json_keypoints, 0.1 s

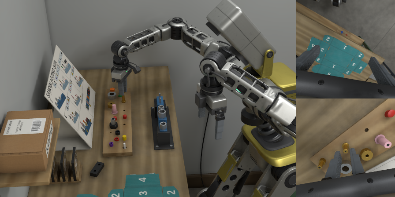R 437 -436 79, 0 0 -100, 64 77 0, 20. L 350 270 355, 0 0 -100, 0 100 0, 110. Camera 891 1368 1244, -25 -80 -55, -95 32 -3
{"right": {"points": [437.0, -436.1, 198.6, 423.9, -451.5, 78.6, 449.9, -420.5, 78.6]}, "left": {"points": [349.8, 269.7, 474.9, 349.8, 334.7, 354.9, 349.9, 204.7, 354.9]}}

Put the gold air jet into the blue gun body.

{"right": {"points": [437.1, -435.9, 195.1, 423.9, -451.3, 75.2, 449.9, -420.4, 75.1]}, "left": {"points": [349.8, 269.4, 474.8, 349.8, 334.4, 354.8, 349.9, 204.4, 354.9]}}
